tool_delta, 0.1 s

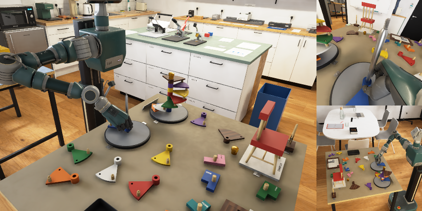R -123 575 850, 25 90 35, 82 -1 -57, 10, tips 16 29 124, 16 64 125, 6 45 62, -10 43 56, -22 42 51. Base. Camera 623, 2 48 88, 100 -4 0

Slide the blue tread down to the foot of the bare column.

R499500501504500493490t505536483i506464481m500499501r500499500l500500500 B500500500
